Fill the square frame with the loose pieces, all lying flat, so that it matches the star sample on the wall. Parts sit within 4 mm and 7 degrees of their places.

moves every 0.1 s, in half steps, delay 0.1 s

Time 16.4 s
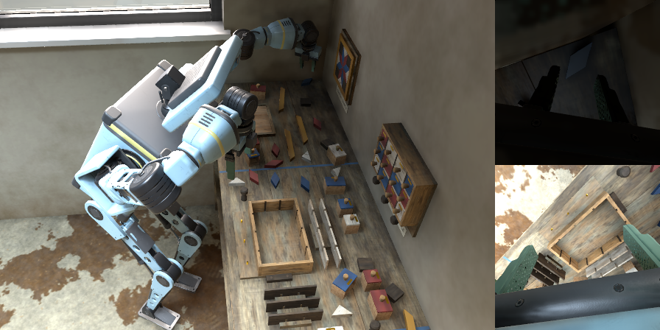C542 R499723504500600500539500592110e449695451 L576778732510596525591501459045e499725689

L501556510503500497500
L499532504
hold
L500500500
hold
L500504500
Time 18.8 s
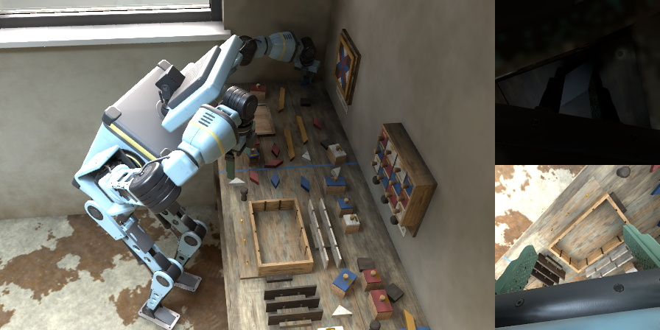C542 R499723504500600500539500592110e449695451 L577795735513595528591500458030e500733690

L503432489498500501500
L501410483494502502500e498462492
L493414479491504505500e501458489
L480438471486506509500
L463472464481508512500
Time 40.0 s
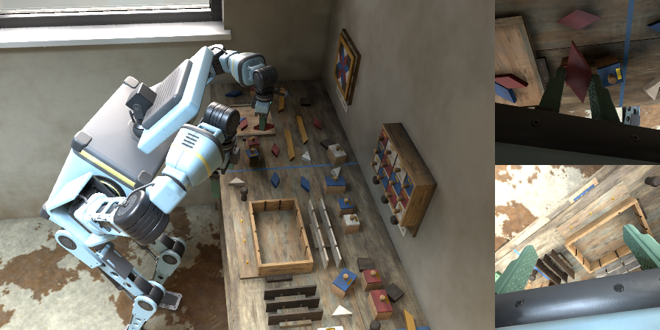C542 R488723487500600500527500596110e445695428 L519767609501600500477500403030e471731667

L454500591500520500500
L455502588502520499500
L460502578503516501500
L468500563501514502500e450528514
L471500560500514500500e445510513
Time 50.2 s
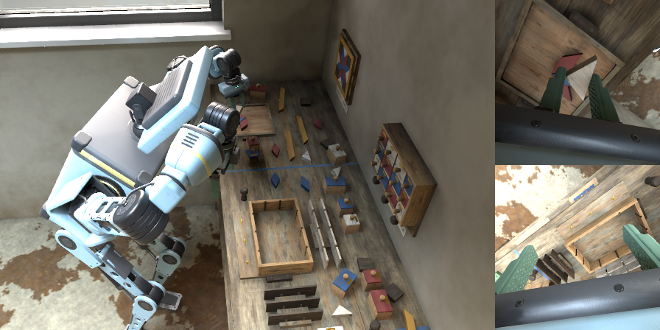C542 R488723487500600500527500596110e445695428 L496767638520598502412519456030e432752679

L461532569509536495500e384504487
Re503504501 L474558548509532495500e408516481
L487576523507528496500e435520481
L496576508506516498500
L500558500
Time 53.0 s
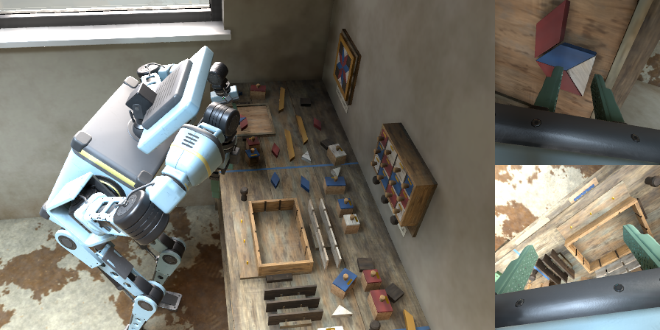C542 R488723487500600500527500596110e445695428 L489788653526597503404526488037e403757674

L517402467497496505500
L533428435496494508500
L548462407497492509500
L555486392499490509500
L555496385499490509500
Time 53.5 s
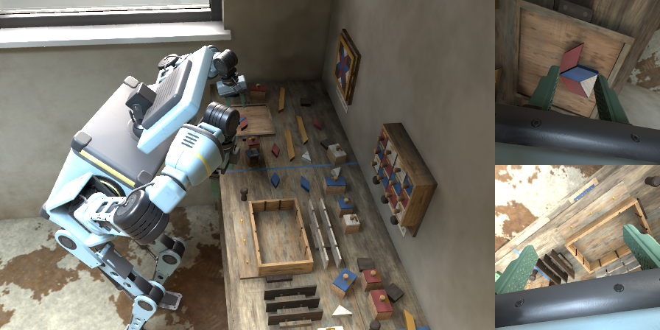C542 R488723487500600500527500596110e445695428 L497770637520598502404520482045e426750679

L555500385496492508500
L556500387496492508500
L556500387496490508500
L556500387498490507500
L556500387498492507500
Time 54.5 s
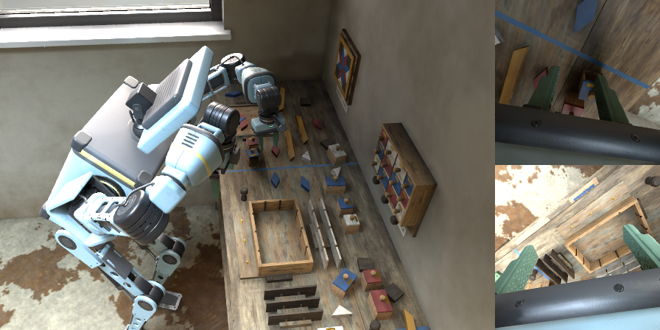C542 R488723487500600500527500596110e445695428 L526770576505600501406505466045e492730649

L537556425497492505500
L521576460497494503500
L508574487499496503500
L501558497e502512499
L500532500e499500503
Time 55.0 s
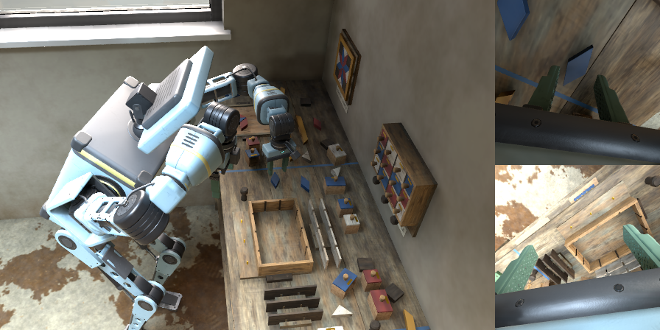C542 R488723487500600500527500596110e445695428 L533786562500600500408500461045e503732633

hold
hold
L501500502
hold
hold
L498520501
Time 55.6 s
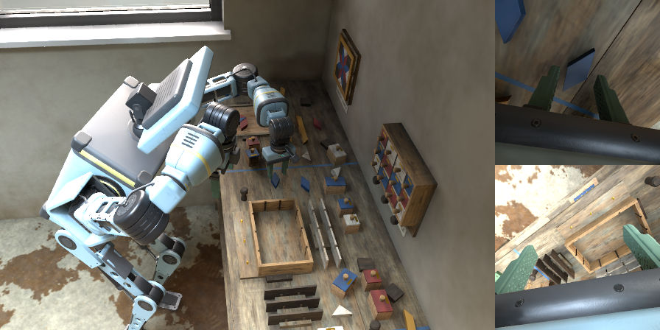C542 R488723487500600500527500596110e445695428 L533789562500600500408500461045e503732633

L497538499
L498538501
L500526500
L500514500
L500506500
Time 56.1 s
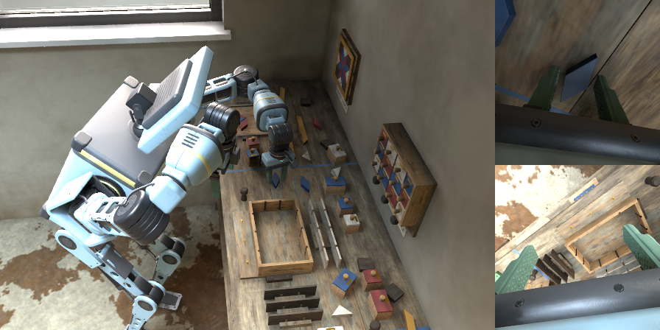C542 R488723487500600500527500596110e445695428 L533796562500600500408500461045e503735633

L500502500
L500500500499500498480
L500500500
L500500500500500500500
hold
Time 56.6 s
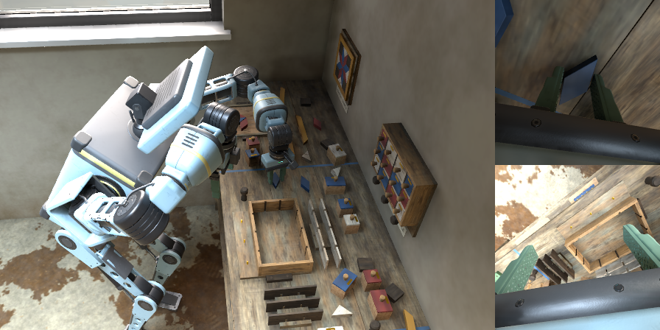C542 R488723487500600500527500596110e445695428 L532797562501600500408501461031e503735633

hold
L500500500500500500491
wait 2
L500466500
L500430500e496476501
L500406500500498500500
L499404504
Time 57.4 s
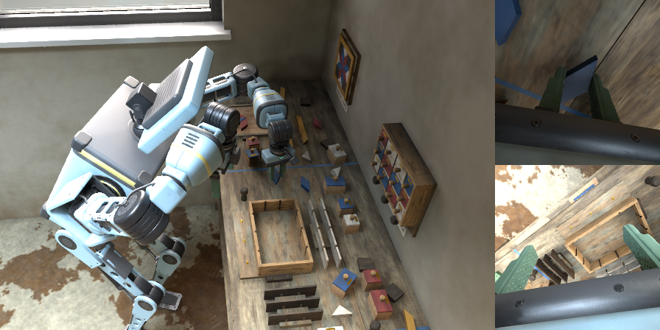C542 R488723487500600500527500596110e445695428 L533789562501600500408501461030e503732634

L493408525500492500500
L486424553500486500500
L480452580500484500500e461498561
L476476594501486502500
L475494598501486502500
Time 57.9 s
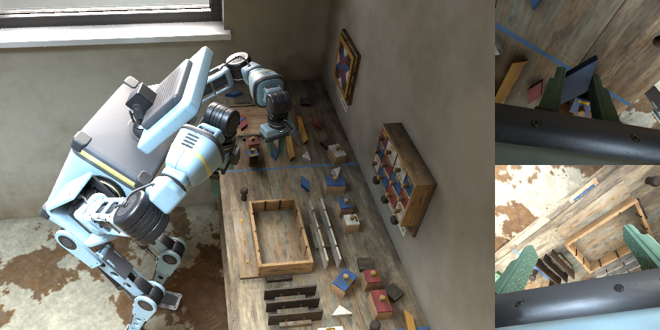C542 R488723486500600500527500596110e445695428 L530768572501600500412501453030e496725642

L475498598500486500500
L474502601500484500500
L474500601501484502500
L474500601503484501500
L474500601502486499500
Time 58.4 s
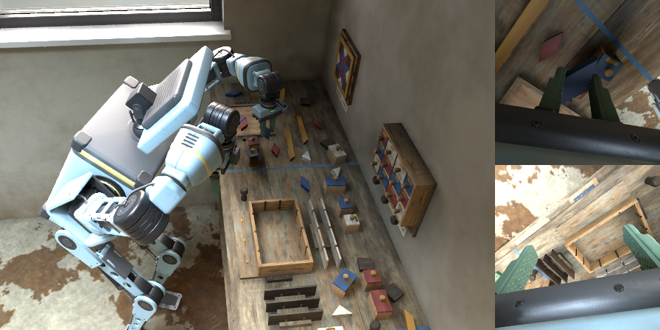C542 R488723487500600500527500596110e445695428 L523767599501600500419500441030e479730661

L474500601500486500500
L474502601500484500500
L475502598501484502500
L477506598503486501500
L476520596502486499500
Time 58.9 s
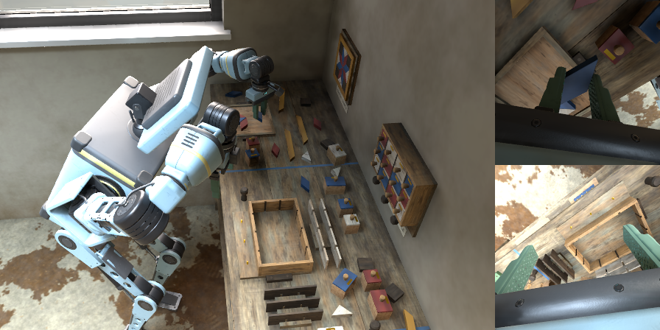C542 R488723487500600500527500596110e445695428 L516767626501600500429500430030e460739673

Re500500500 L478538587500484500500e433534520
L483562558500486500500
L493580530502490499500
L499576509
L498560501500498500500
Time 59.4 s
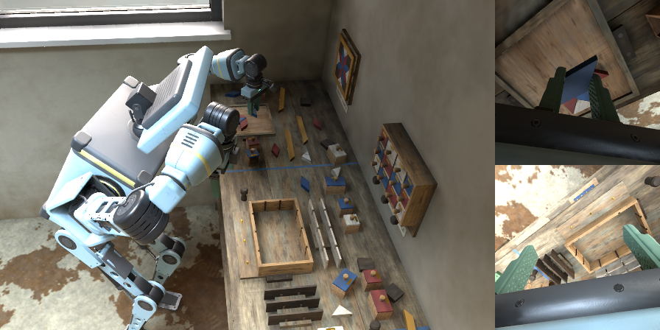C542 R488723487500600500527500596110e445695428 L512780645501600500438501422030e445748678

L499532498
L500512500
hold
hold
L500504500
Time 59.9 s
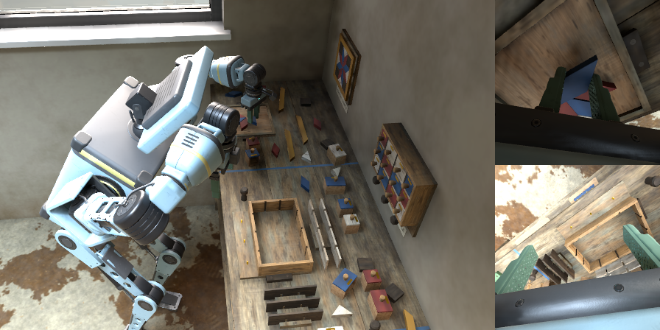C542 R488723487500600500527500596110e445695428 L512789645501600500438501421030e442749678

L502510499
L499518498
L499522498
L498520501
L496514499
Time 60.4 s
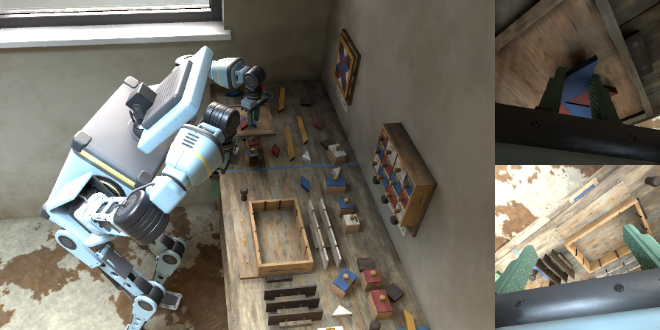C542 R488723487500600500527500596110e445695428 L512792645501600500438501421030e442749678

L496508499
L497504499
L498502501
hold
L500500500
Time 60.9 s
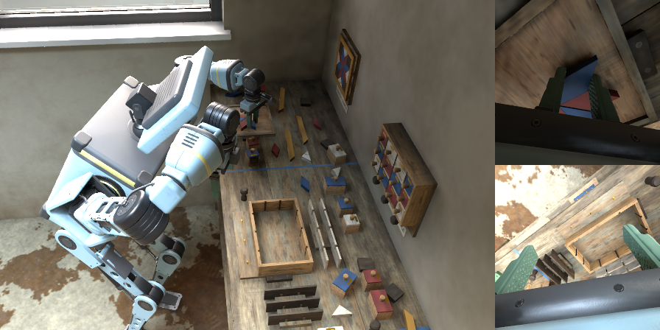C542 R488723487500600500527500596110e445695428 L511794645501600500438501421030e441750678

hold
L500500500500500500510
L500500500500500500506
hold
hold
hold
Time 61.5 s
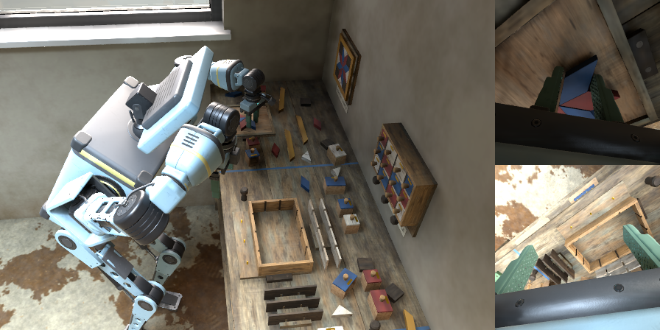C542 R488723487500600500527500596110e445695428 L511794645501600500438501421036e441750678

hold
L500466500
L501430497500502500508
L509402489500508500500
L517398474501514502500
L535420440501520502500
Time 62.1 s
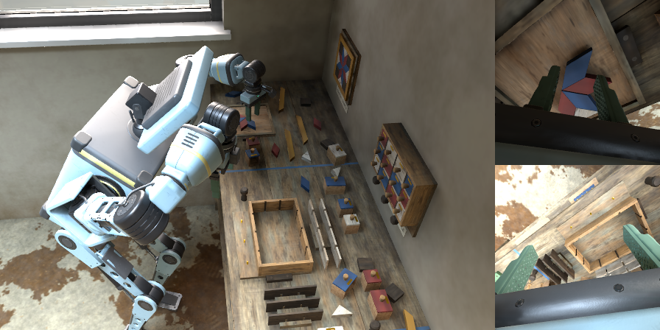C542 R488723487500600500527500596110e445695428 L512782644501600500437501423044e444748678

L555456411500522500500
L565482395500524500500
L564498393500524500500e598456453
L564514393500524500500e594466446
L562530398500524500500e587474443
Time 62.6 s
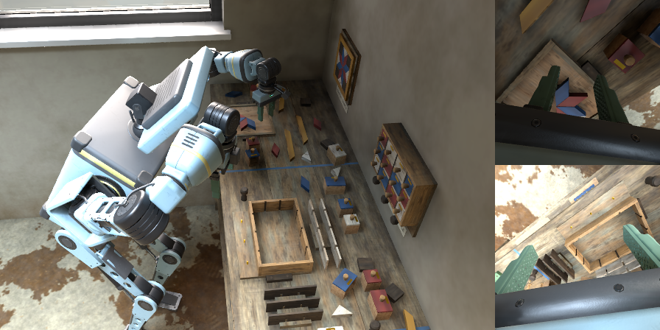C542 R488723487500600500527500596110e445695428 L525770622500600501422501437044e468736669

L546556426500522500500e560492458
L524576458499518498500e529514480
L508576485
L501560497
L501532502
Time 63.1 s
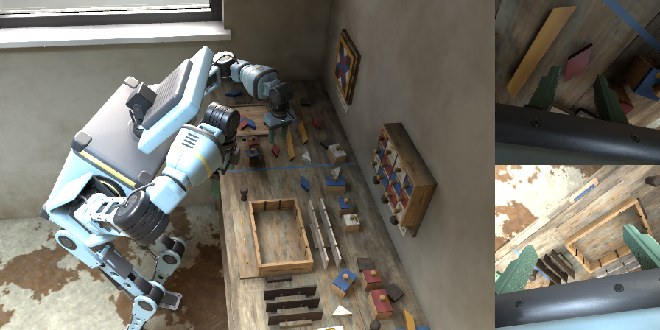C542 R488723487500600500527500596110e445695428 L535785604500600501412500452044e481735660

hold
hold
hold
hold
L500520500500502500500
L500538500
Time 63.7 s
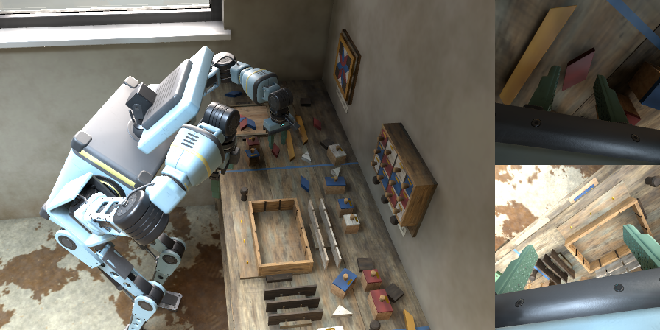C542 R488723487500600500527500596110e445695428 L535789605501600500413501452044e481736661

L500538500
L500526500
L500514500
L500506500
L500502500
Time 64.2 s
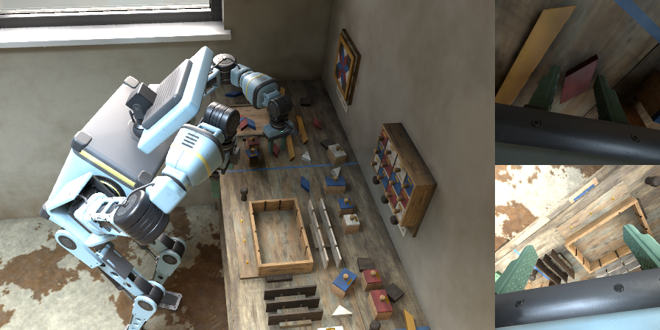C542 R488723487500600500527500596110e445695428 L535796604501600500412501452044e481738661

L500500500500500500481
L500500500
hold
hold
L500500500500500500491
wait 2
L500464500
